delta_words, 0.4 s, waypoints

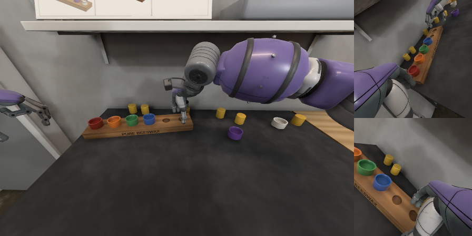R 10 249 380, 0 100 0, -31 0 95, 66, tips 15 6 124, 23 87 126, 7 87 126, -10 40 66. L -424 212 253, 0 100 -1, -58 0 -81, 67, tips 15 -6 125, 24 -87 125, 6 -88 125, -10 -40 66. Base. Head 0 35. Camera 333, 0 57 82, 100 0 0

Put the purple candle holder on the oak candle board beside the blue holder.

R right 161 down 6 near 34 cw 11 open 1t500500500i500500500m500499500r500500500 L right 0 tipaway 0 open 1t500500500i500500500m500501500r500500500 B500500500
